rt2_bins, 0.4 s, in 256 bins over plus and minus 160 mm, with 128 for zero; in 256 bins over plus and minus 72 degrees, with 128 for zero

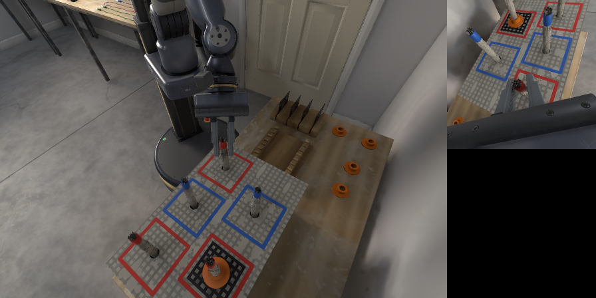R 596 -105 244, 61 -37 -71, -53 -85 -1, 20. Base. Camera 850 -227 609, -56 27 -79, 50 86 -6

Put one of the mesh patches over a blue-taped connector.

0 128 128 128 128 128 128 175 128 128 128
